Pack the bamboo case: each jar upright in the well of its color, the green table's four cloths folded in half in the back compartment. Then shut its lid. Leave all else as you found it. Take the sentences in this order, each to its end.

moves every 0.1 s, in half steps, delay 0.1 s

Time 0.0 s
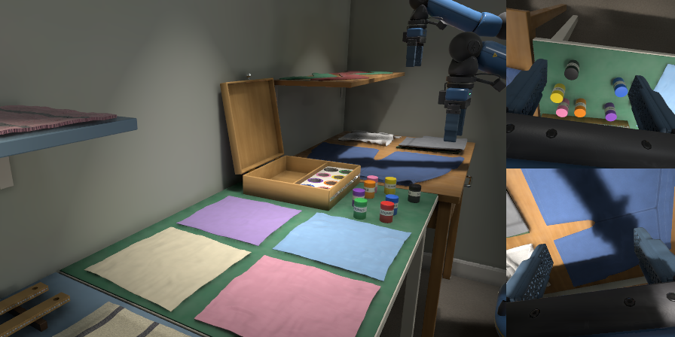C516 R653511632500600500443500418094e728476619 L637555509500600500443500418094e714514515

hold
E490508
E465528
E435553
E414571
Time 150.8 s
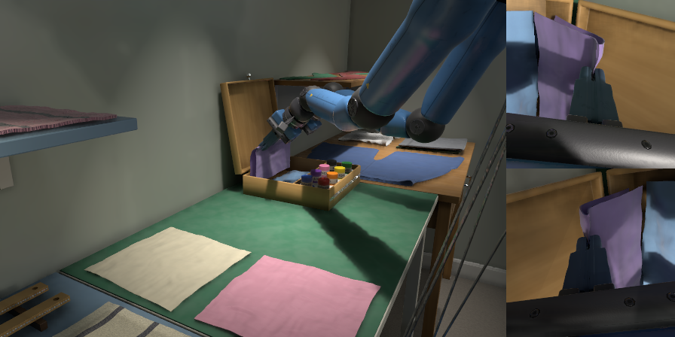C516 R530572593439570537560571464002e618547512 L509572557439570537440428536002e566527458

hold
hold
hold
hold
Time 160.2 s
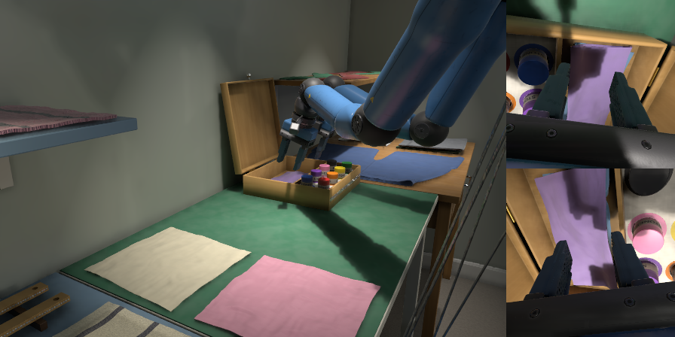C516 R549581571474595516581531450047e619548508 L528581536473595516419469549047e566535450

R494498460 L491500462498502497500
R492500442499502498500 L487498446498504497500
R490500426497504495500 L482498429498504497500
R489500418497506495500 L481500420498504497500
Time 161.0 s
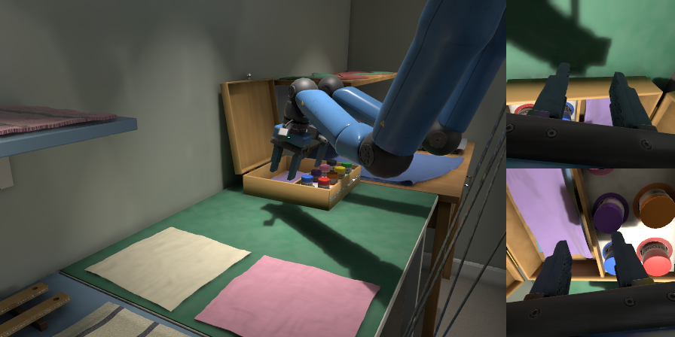C516 R545581541480597515580525445047e622551497 L521581508479597515420475555047e566546431

R487500414495506496500 L480500419497506495500
R487500414495506496500 L480500419497506495500
R487500414497506495500 L482500418495506496500
R488502413497504495500 L483500419495506496500
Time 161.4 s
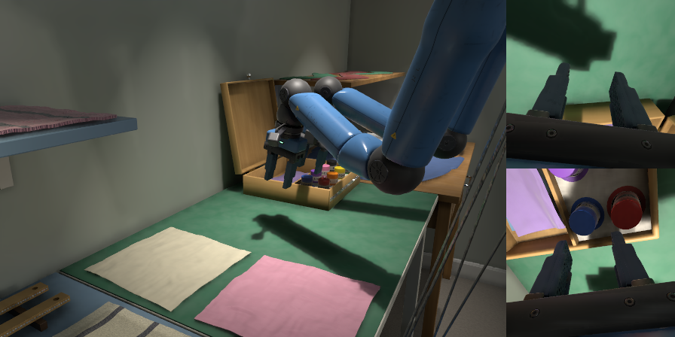C516 R542581522483598513578521441047e623552491 L517581490483598513422479559047e567550420

R491504416495504496500 L482504422497504495500
R492508418494506495500 L483508424495504493500
R492514422494506495500 L486514427494506495500
R495518426494506495500 L489518432494506495500
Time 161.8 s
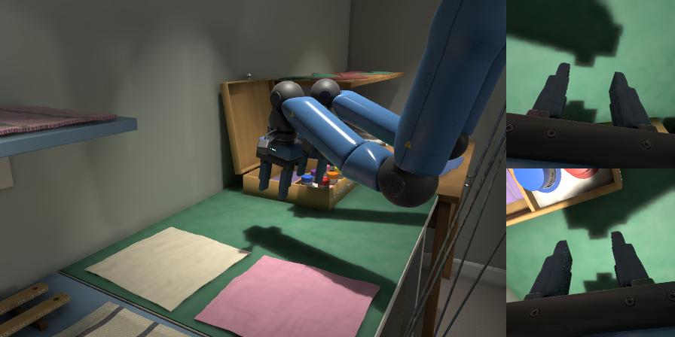C516 R540582504488599511576516437047e621552487 L513582472488599511424484563047e569553411

R497522429494506495500 L490522434494506495500
R498524431494504495500 L491524435494506495500
R500526430493506493500 L493526434494506495500
R500526430493506493500 L493526434494506495500
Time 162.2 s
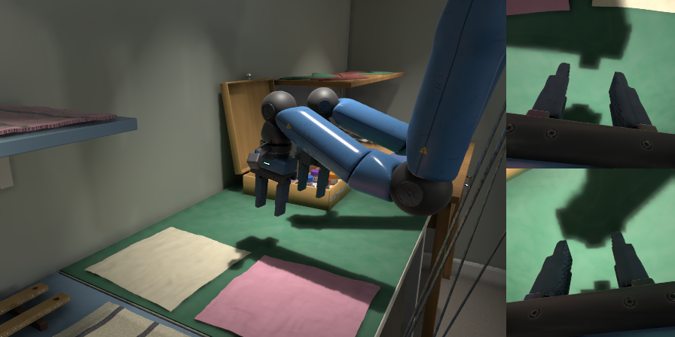C516 R539588488493599507574510433047e620552484 L511587457493600507426490567047e572554404

R497524429494506495500 L491524435493506493500
R496524432494506495500 L491524438493506493500
R497522439494504495500 L493522444494504495500
R499518450495504496500 L497518453495504496500
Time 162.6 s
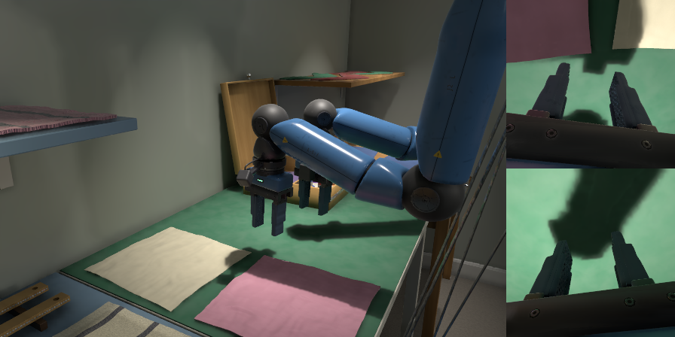C516 R539593472498600503571504430047e618551481 L509593443498600502429497571047e575555400

R500512466496504498500 L497512468
R500506478 L496506481497502500500
R500502490499500498500 L499502491
R500500497
